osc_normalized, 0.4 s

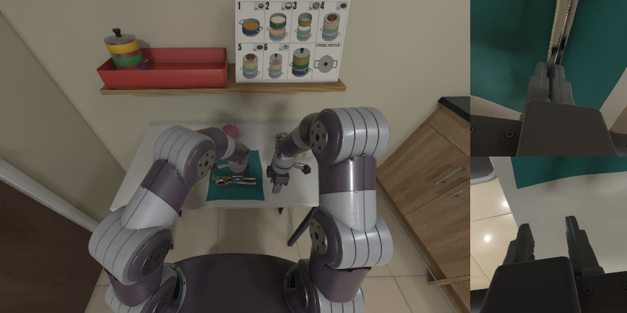R 415 -166 67, 1 0 -100, 100 0 1, 38. L 468 -8 50, 24 1 -97, -97 0 -24, 7. Base. Head 0 48. Camera 21 -1 686, 67 0 -74, 0 -100 0

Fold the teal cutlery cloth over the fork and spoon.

[-0.002, 0.001, -0.004, 0.000, 0.000, 0.000, 0.18, -0.001, -0.025, -0.001, 0.000, 0.000, 0.000, 0.91, 0.000, 0.000, 0.000, 0.000, 0.000]
